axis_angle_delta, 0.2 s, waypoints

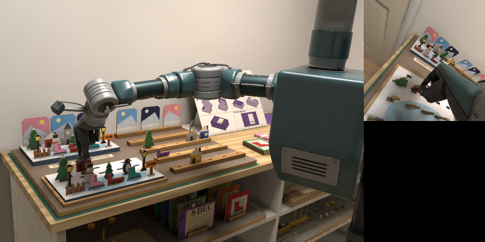R 646 92 894, 0 0 -100, 90 -43 0, 0, tips 15 38 124, 17 52 125, 6 44 63, -10 42 56, -22 41 51. Base. Camera -88 752 1280, 51 -82 -27, -84 -54 6

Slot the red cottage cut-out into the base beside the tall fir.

position: 0.0 0.1 0.1; rotation: -0.88 0.48 -0.01 0.5; gripper: 0.0; thumb: 0.1 1.0 -0.3; index: 0.2 -1.0 -0.4; middle: 0.0 0.0 0.0; ring: 0.0 0.0 0.0; little: 0.1 0.0 0.0
